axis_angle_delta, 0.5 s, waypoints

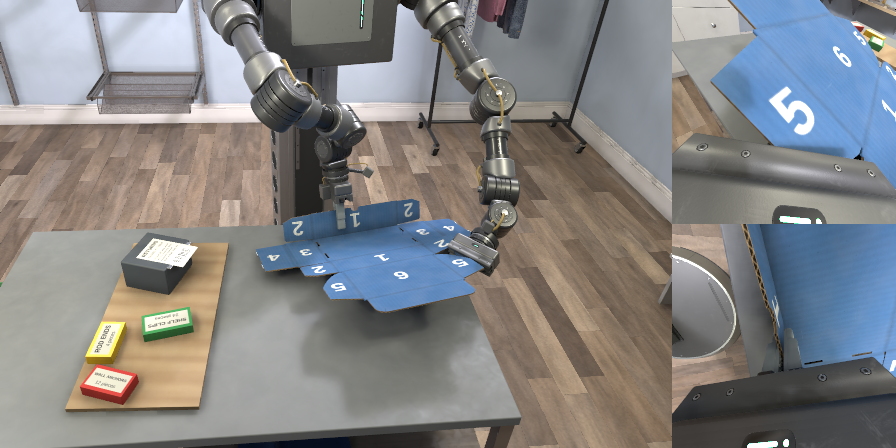R 356 -36 35, 29 3 -96, 96 -2 29, 3. L 677 119 51, 44 -79 -42, -87 -49 0, 0. Base. Camera 1484 -458 876, -77 28 -57, 32 95 4

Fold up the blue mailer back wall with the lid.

right position: -0.1 0.0 0.0; rotation: -0.41 -0.05 0.91 1.0; gripper: 7.7
left position: 0.0 0.0 0.0; rotation: 0.68 0.73 -0.03 0.2
base: 0.0 0.0 0.0
